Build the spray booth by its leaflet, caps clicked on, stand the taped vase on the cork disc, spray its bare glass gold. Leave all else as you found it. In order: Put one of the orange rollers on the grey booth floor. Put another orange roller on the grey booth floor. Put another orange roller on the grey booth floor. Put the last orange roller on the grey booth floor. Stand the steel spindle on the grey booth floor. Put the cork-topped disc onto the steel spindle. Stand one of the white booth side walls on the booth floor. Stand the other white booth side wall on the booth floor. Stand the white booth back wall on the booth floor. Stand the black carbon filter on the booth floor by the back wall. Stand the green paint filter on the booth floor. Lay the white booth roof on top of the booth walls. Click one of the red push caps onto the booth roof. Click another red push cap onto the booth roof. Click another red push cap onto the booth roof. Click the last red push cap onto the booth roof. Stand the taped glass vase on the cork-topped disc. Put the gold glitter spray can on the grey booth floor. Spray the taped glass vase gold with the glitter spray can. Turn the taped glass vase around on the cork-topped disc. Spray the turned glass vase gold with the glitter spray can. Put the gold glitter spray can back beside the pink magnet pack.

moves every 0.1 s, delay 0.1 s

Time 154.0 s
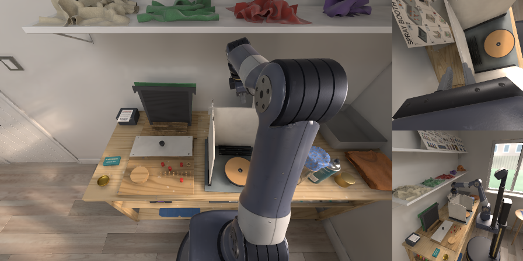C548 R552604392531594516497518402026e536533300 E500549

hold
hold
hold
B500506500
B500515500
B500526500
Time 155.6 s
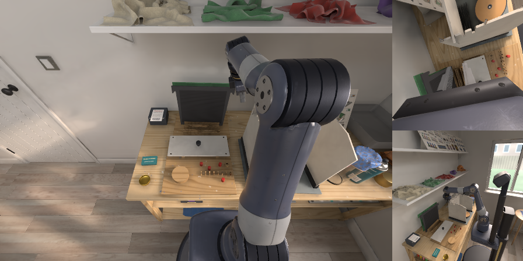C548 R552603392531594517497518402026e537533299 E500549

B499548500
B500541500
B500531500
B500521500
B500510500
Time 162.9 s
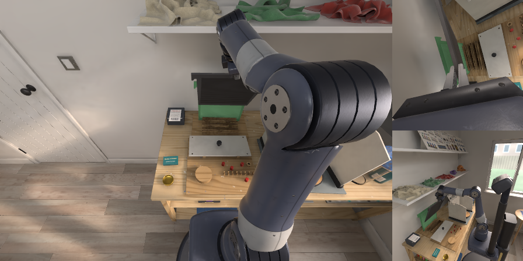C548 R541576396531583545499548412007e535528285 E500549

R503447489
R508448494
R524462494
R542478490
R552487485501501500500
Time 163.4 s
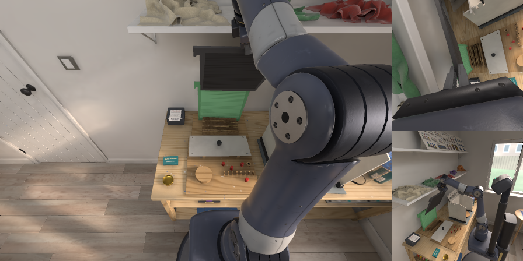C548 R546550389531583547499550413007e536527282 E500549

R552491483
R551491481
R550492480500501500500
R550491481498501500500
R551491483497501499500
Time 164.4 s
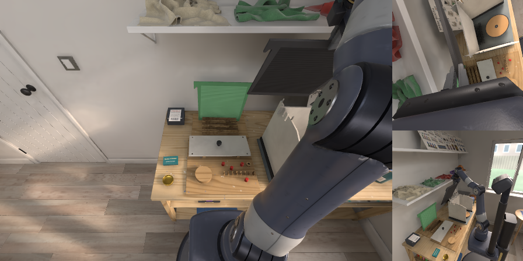C548 R606541372531586540498543410007e551529284 E500549

R551499478500501499500
R549499477
R548499477
R544498479499501500500
R539498483
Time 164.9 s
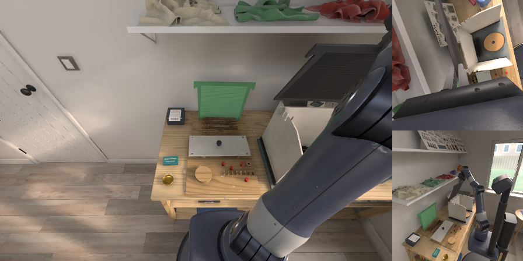C548 R631541362532586539497542409007e561532286 E500549

R529499489
R520499491
R510498495500500499500
R503498498
hold
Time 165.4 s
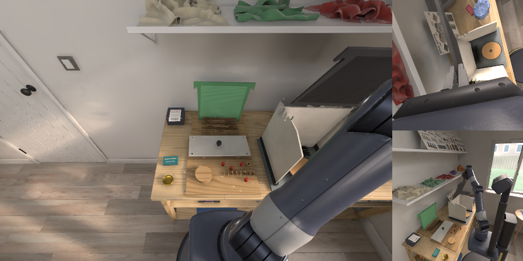C548 R645541356532587538497541409007e572537290 E500549

hold
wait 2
R498499500
hold
R498499500
hold
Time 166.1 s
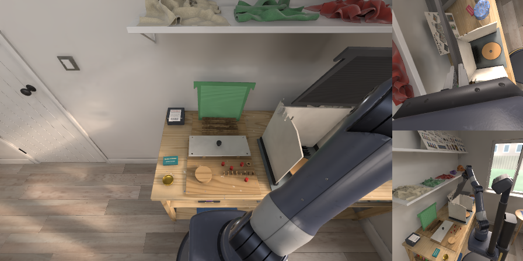C548 R645541356532587538497541409007e571537290 E500549

hold
hold
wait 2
R500509500498500500500
R501522502495500500500
R501534507494500500500
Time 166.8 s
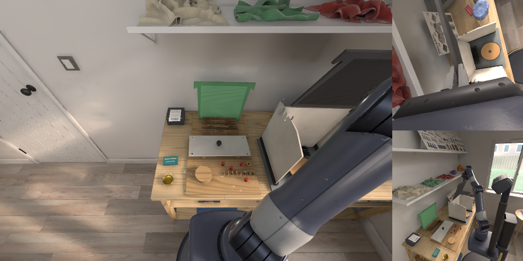C548 R645546357532588534497537407007e570536290 E500549

R500541512495500501500
R499546514495500501500
R500547514495500500500
R500548514494500500500
R499547515493500501500
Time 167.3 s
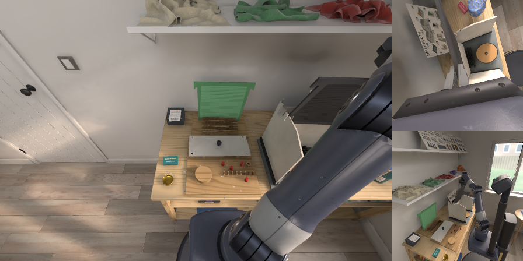C548 R646569364532591525497528404007e568536292 E500549

R499546518492500501500
R500545521492500500500
R500544521491500500500
R500543520490500501500
R500537519491500501500
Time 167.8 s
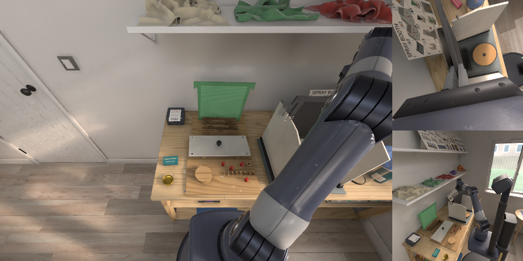C548 R646595375532594509496511401007e573543303 E500549

R500531517493499501500
R500522512495499500500
R500513507497500500500
R499505503
hold
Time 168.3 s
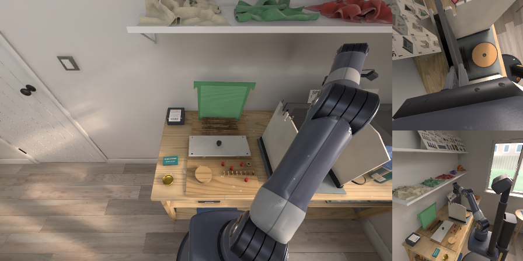C549 R646609383531595499496500400007e578555315 E500549

R499498498500500500500
hold
R500499499
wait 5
R499498498
hold
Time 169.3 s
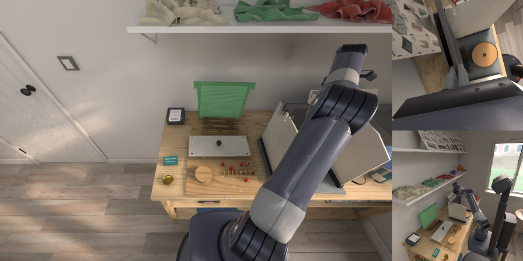C549 R647609383531595499496500400007e578555316 E500549

hold
hold
R499503499
R499507500
R499509500
R499510499
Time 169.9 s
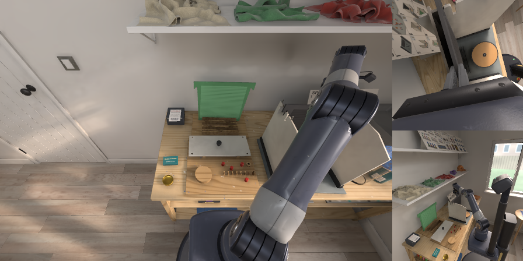C549 R646611383531595499496500400007e578555316 E500549

R499509498
R500508499
R500504499
hold
hold
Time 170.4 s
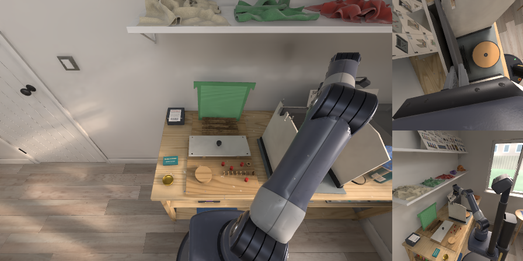C549 R647615383531595499496500400007e578555316 E500549

hold
R499499499
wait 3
R499501499
R499504499
R500506499
R500507499
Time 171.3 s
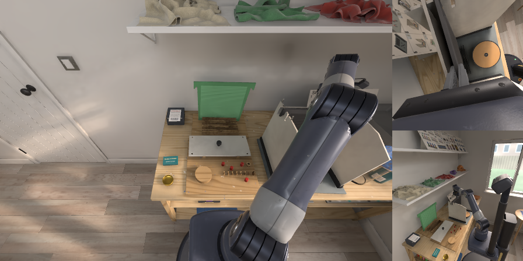C549 R646617383531595499496500400007e578555316 E500549

R499507499
R499506499
R499503499
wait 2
R500502499
R500501499500500500510
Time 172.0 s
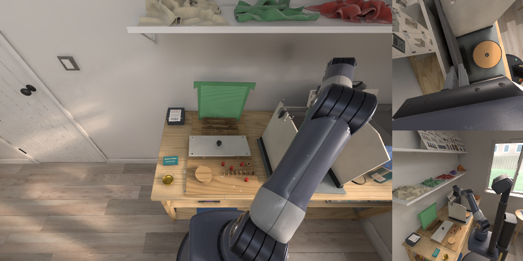C548 R647619383531595499496500400007e578555316 E500549

hold
hold
hold
R500499498
hold
hold
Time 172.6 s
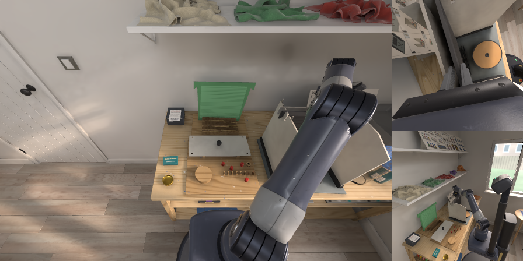C549 R647620383531595499497500400017e578555316 E500549

hold
R500490500
R500480500
R500472500
R498468500500500500521
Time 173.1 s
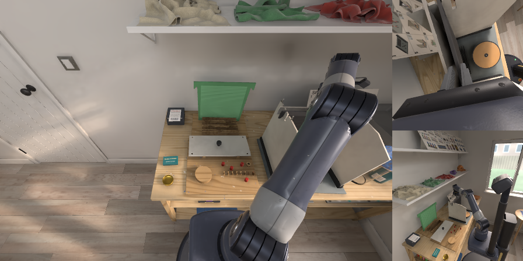C549 R647612383531595499496500400017e578555316 E500549

R486473504501500499500
R473481508503500499500
R465489509504499498500
R464496508504499498500
R461500506505499499500
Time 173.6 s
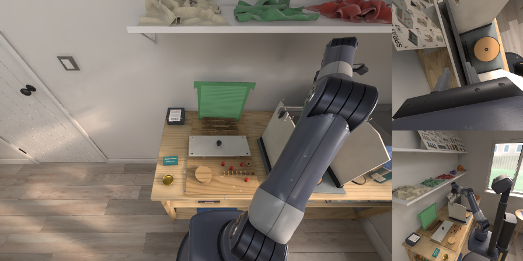C548 R633604387534594504498505400038e569548313 E500549

R458503504506499499500
R452505504506499499500
R448506503506499500500
R450506503505499501500
R452505504505499501500
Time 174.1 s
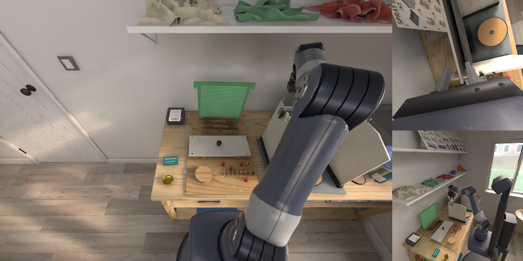C548 R610606389535593514499515401038e558539306 E500549

R451504506504500501500
R449503508504500501500
R448502510504500501500
R448501511503500501500
R447500513502500501500
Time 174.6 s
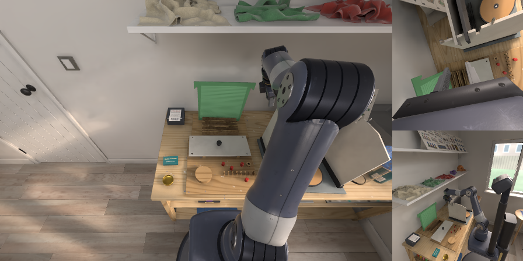C548 R579609395533592522499524403038e545535301 E500549

R447498513502500501500
R447498511503500501500
R449499509504501501500
R455501506504500501500
R462502504504499501500
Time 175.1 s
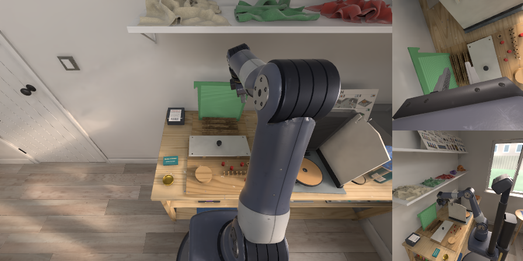C548 R553608400533591526498528404038e537535303 E500549

R471503502504499501500
R481504500504499501500
R492503499
R498501499
hold
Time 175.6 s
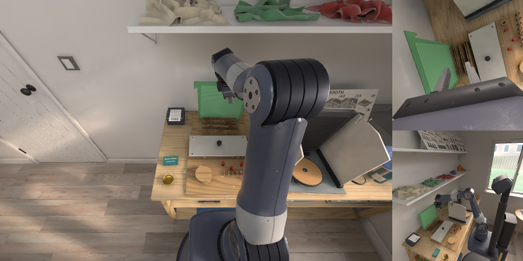C548 R541610401532589532499534406038e533535302 E500549

hold
hold
hold
R502499499
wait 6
R502501511
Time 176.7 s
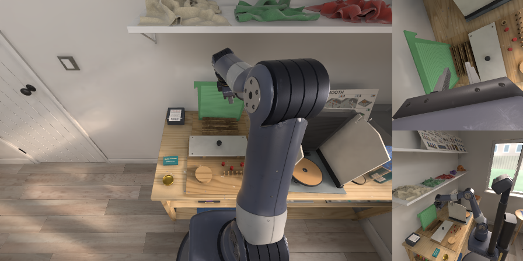C548 R541610401531589532499534406038e533535302 E500549

R502502523501500500500
R502503532
R502502537501501500500
R502503539
R502503540502501500500
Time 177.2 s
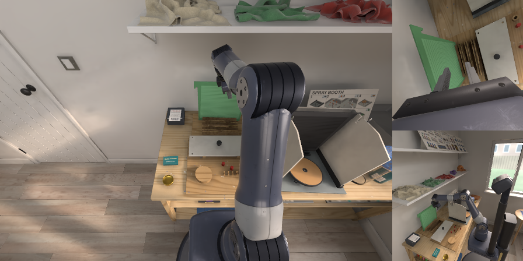C548 R542611415531589532498534406038e532542314 E500549

R502503539
R502503538
R502503539502500500500
R502504538
R502511530
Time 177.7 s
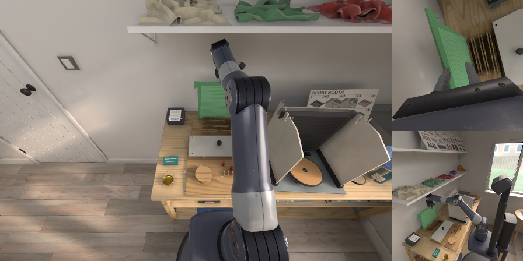C549 R542613437532589533497536407038e531560333 E500549

R502518520
R501518512
R501515507
R501508503
hold
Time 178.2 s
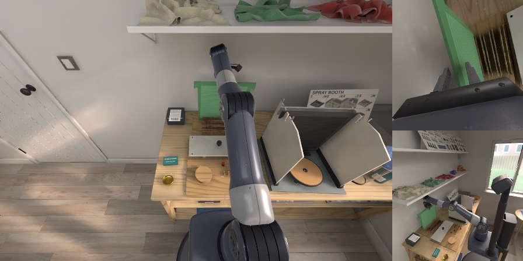C549 R543622448532588534497537407038e531578344 E500549

hold
R500498499500500500462
hold
hold
hold
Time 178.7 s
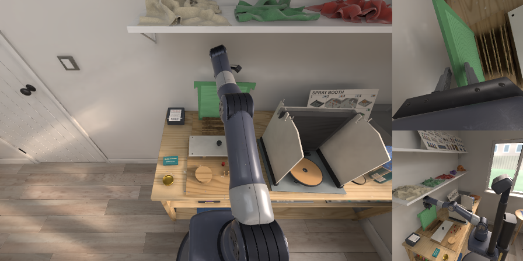C549 R543622448532588534497537407030e531579344 E500549

hold
hold
R501499501
R501492500
R501485499
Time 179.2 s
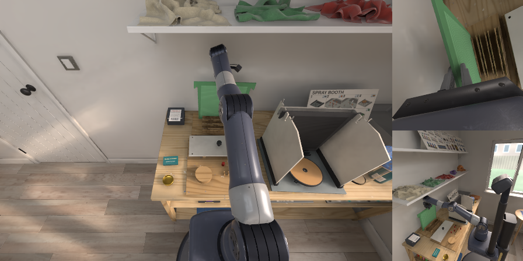C549 R543622447532589531498534406016e531580345 E500549

R501479499
R500475499
R500477499
R500481500
R500487502505501500500
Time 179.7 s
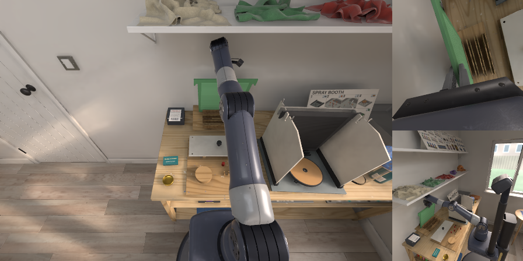C549 R543613444532590531499533406010e531576343 E500549

hold
R501494504
hold
hold
R501497508507502501500
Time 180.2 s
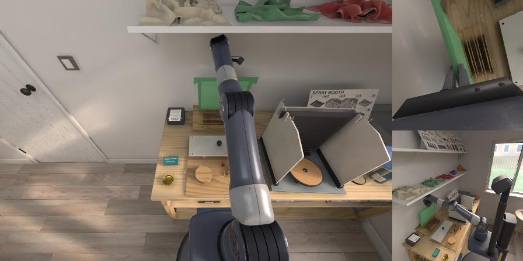C549 R543612444532590531499533406010e531577343 E500549

R501499512509502501500
R501501515510501501500
R501500516511502500500
R501500517511502500500
R500500517511502500500
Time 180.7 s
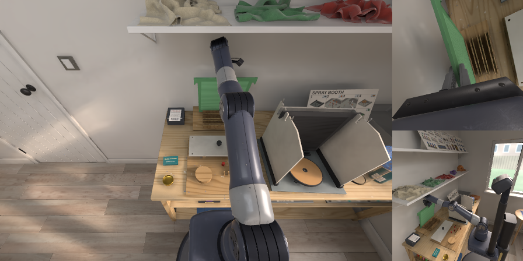C549 R543614447532588535499537407013e531578344 E500549

R501500517512502500500
R501500517512501500500
R501500517512501500500
R501501517511502500500
R501501516511502500500
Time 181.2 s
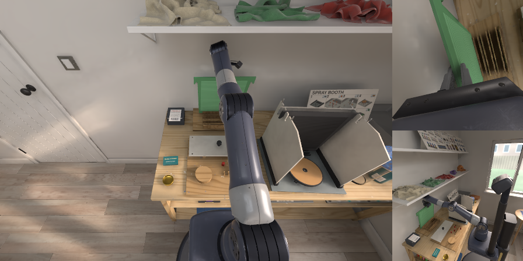C549 R543616454532584544499547412018e531580345 E500549

R501501516511502500500
R501501515511501500500
R500502515510501500500
R501506514509502501500
R501506514509502500500
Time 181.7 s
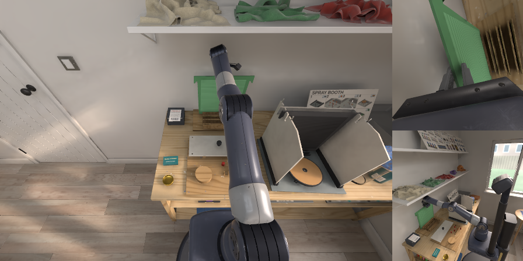C548 R543618459531580551499554416021e531582346 E500549

R501501509508502500500
hold
R501497505
hold
hold
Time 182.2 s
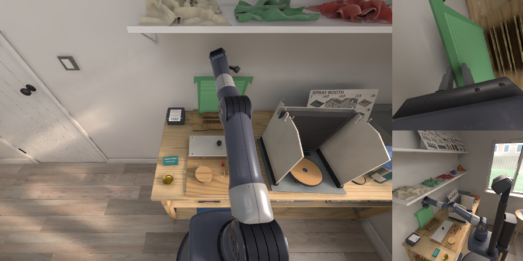C549 R543620462531578554499557418023e531583346 E500549

hold
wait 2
R501489504507502500500
R501481505508502500500
R501475504509502500500
R501476503
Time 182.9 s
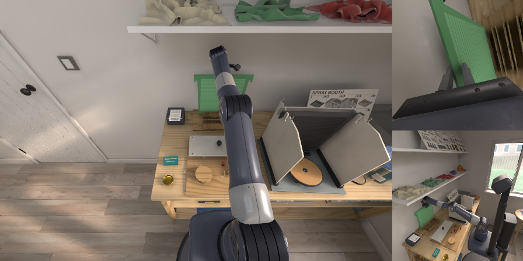C549 R543615462532576556499559420024e531580345 E500549

R501476498505502501500
R501479492502502501500
R501487482496501500500
R501493474490501500500
R501497472488501500500
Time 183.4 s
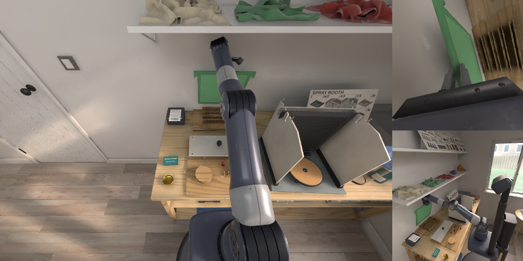C549 R543608454532581549499552415012e531574342 E500549

R501500474489502500500
R500499479492502500500
R500498485495501501500
R500499492497501501500
R501499497
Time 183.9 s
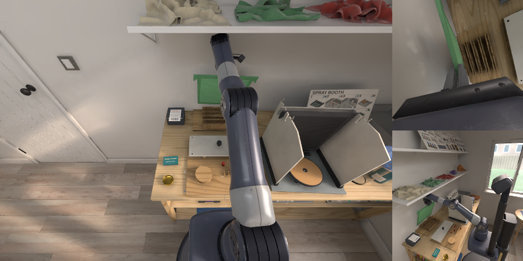C549 R543608444532588535497538408007e531572341 E500549

hold
hold
hold
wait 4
R501498494503500499500
R502498487505499499500
